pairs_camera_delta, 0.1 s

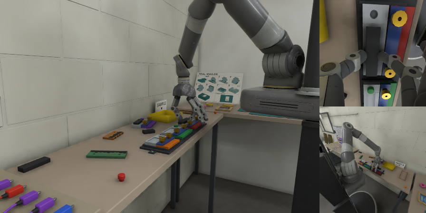R 127 56 1086, 5 98 22, 88 6 -47, 22, tips 0 -25 176, 30 100 173, 0 21 178, -30 101 174. Base. Camera 1085, 1 -99 -17

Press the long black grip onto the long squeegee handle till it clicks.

position x=+0 y=+0 z=+0 grip=-15 thumb thumb_x=+0 thumb_y=+5 thumb_z=-2 index index_x=+0 index_y=+1 index_z=+0 middle middle_x=+0 middle_y=-6 middle_z=-2 ring ring_x=+0 ring_y=+1 ring_z=-1 | base forward=+0 left=+0 turn_left=+0.0
